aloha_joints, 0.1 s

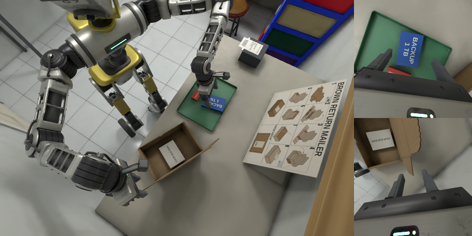R joints 88 41 -54 74 -104 103 -52, 576 -271 1111, 32 15 -93, 94 -18 30, 44. L joints 109 44 -115 114 -107 76 99, 475 210 945, 37 18 -91, 45 -89 1, 100. Torso joints 393. Base. Camera 646 -188 1702, -25 25 -94, 68 74 1
[1.900, 0.775, -2.007, 1.988, -1.865, 1.332, 1.722, 0.91, 1.542, 0.707, -0.937, 1.291, -1.820, 1.790, -0.911, 0.40, 0.393, 0.000, 0.000, 0.000]

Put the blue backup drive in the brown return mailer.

[1.900, 0.789, -2.010, 1.993, -1.866, 1.340, 1.729, 0.91, 1.542, 0.707, -0.937, 1.291, -1.821, 1.789, -0.911, 0.40, 0.393, 0.000, 0.000, 0.000]
